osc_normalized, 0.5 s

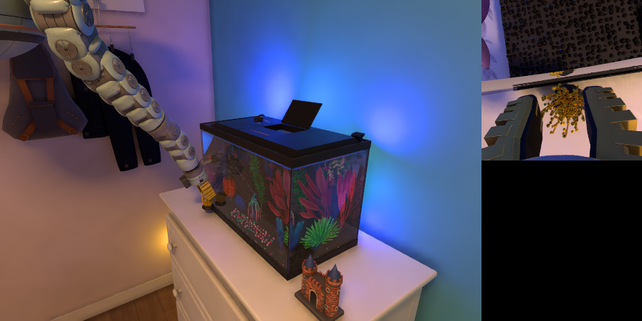R 392 352 50, 26 34 -90, 70 -71 -7, 38. Camera 735 -506 482, -23 92 -32, 97 23 -2

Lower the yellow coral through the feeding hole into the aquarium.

[-0.001, 0.001, 0.021, 0.000, 0.000, 0.000, 0.25]
